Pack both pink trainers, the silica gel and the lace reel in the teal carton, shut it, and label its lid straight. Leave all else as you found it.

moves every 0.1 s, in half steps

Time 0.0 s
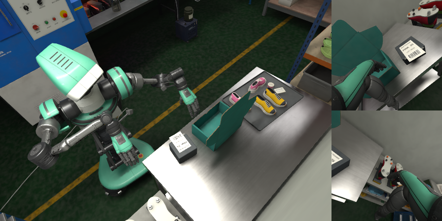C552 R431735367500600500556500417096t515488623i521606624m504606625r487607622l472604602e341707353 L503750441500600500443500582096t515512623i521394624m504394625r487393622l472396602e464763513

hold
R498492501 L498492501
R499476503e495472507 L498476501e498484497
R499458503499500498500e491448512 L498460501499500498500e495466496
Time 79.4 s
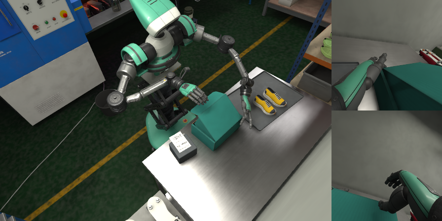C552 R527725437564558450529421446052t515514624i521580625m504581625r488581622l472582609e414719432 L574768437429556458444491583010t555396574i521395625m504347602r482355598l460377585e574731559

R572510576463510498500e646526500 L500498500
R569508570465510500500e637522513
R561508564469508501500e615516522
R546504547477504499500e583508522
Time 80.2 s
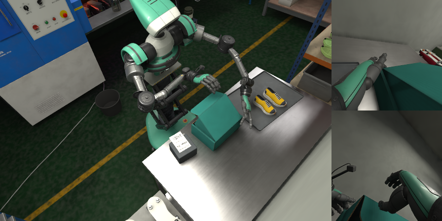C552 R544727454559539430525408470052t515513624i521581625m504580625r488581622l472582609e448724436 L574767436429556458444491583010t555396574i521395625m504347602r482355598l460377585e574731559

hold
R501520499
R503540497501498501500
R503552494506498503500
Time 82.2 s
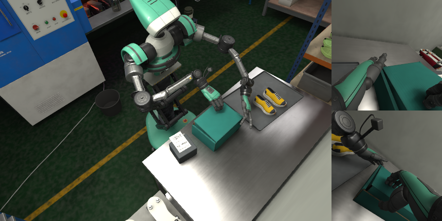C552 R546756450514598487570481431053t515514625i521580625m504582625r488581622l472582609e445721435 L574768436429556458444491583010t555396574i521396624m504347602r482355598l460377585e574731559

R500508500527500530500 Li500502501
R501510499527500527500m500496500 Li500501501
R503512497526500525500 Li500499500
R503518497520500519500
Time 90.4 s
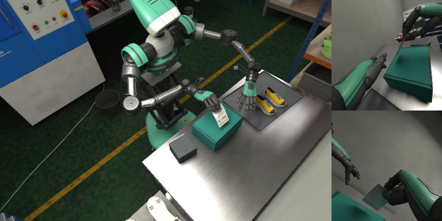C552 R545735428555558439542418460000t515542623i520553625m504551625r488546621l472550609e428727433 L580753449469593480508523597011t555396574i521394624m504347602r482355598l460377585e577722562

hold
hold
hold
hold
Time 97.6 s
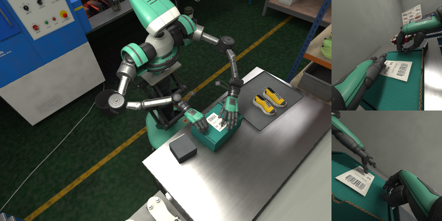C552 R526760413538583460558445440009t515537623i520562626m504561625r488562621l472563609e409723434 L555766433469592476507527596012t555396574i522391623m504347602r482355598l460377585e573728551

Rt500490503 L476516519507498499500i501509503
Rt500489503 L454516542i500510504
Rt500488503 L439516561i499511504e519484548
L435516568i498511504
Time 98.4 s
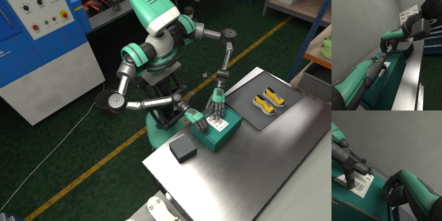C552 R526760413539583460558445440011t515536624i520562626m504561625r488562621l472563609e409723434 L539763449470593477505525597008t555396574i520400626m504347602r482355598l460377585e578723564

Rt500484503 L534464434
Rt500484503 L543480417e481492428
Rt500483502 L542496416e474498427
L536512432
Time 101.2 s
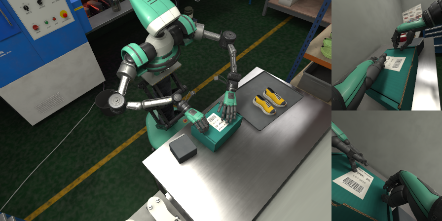C552 R526759413539583460558444440013t515533625i520562626m504561625r488562621l472563609e409723434 L553766446470592475505527596013t555396574i517389622m504347602r482355598l460377585e577726564

R499518499 L435514565e512484546
R499502499 L460492542
R497482497 L485468519
R493456493 L508444515i500510503
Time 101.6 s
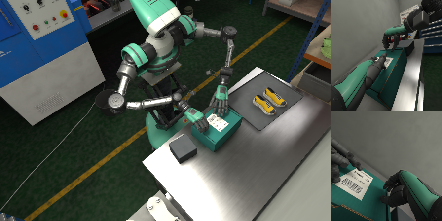C552 R526758412538584461558445440018t515528626i520562626m504561625r488562621l472563609e408722434 L545765455470593477505526597009t555396574i518398625m504347602r482356598l460377585e579722571

R482434486t499490500 L523430525
R466430477t500509498 L541436542
R455442468t501516498e454466512 L551452553
R458458468t501515498 L556468552
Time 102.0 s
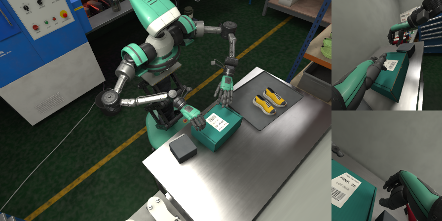C552 R519744407538584461558445440023t514523626i520562626m504561625r488562621l472563609e401716435 L553751463470593478505524597006t555396574i518403627m504347602r482356598l460377585e580718580

R469470474t501509499 L548478543
R484486485t500504499 L527490524
hold
hold
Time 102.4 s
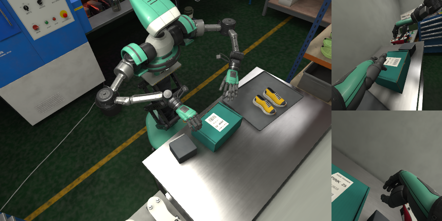C552 R515740404538584461558445440015t515532624i520562626m504561625r488562621l472563609e396714437 L559748469470593479506524597006t555396574i518403627m504347602r482355598l460377585e580717586

hold
R488488492t500497500i501503500m500503500r500503500l500503500 L509488513
R474474480t500492500i501508500m500509500r500508500l500509500 L521474526
R464464476t500487500i500513500m500513500r500513500l500514500 L527466535
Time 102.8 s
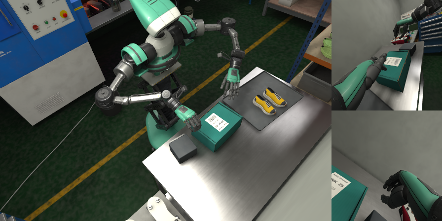C552 R513737402538584461558445439020t515529624i521564626m504564625r488565621l472567609e394713438 L561745471470593479506524597006t555396574i518403627m504347602r482356598l460377585e579716588

R462462473t500483500i500516500m500517500r500514501l500513500 L528462537e496482531
R460462471t500482500i500518500m500518500r500513501l500517500 L529460538
R460462471t500482500i500518500m500517500r500515501l501515499 L531462537
R464466473t500485500i500514500m500514500r500515500l501512498 L528468534
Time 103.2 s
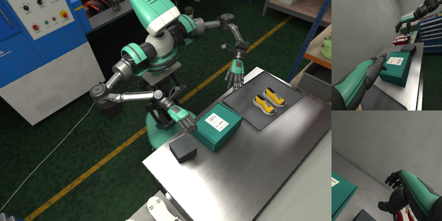C552 R504729396538584461558445440063t515508625i521586626m504586625r487583622l472588609e387710442 L567737480470593478506524597006t555396574i518403627m504347602r482356598l460377585e578713595

R470470476r500512499l500507497 L524470529
R482482486 L516482518
hold
hold
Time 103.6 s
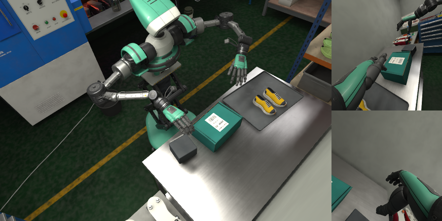C552 R500725393538584461558445440080t515499624i521594626m504594625r487594621l473592608e384709443 L571733484469593478506524597006t555396574i518403627m504347602r482355598l460377585e578712598

hold
hold
hold
L499498501
hold
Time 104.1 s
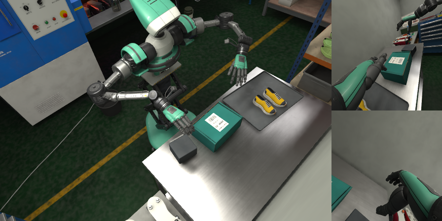C552 R500725393538584461558445440080t515499624i521594626m504594625r487595621l473592608e384709443 L571733484469593479506524597006t555396574i518403627m504347602r482355598l460377585e578712598

hold
hold
hold
L500500500
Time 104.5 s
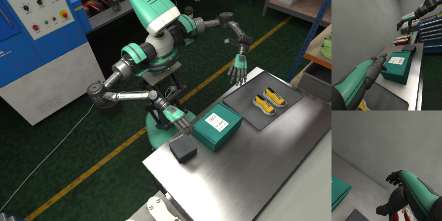C552 R500725392538584461558445440080t515499624i521594626m504594625r487595621l473592608e384709443 L571733484469593479506524597006t555396574i518403627m504347602r482355598l460377585e578712598

hold
hold
hold
hold
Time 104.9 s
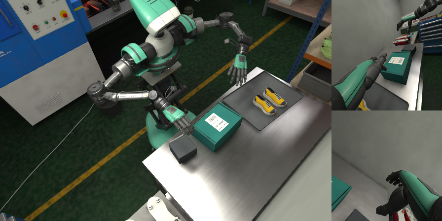C552 R500725393538584461558445440080t515499624i521594626m504594625r487595621l473592608e384709443 L571733484469593479506524597006t555396574i518403627m504347602r482355598l460377585e578712598

done
